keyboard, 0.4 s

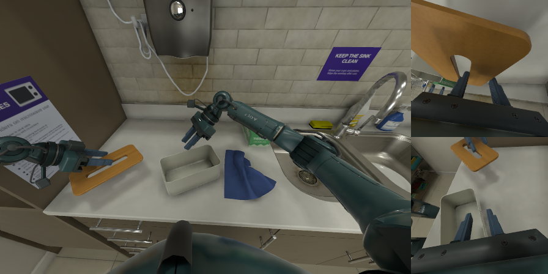R -74 362 393, -66 71 -24, -34 1 94, 33. L -365 382 333, 49 71 51, -72 0 69, 46. Base. Head -9 40. Camera 495, 0 64 76, 100 0 0

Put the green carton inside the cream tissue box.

R> d45 r8 w27 e16 z17 L> x7
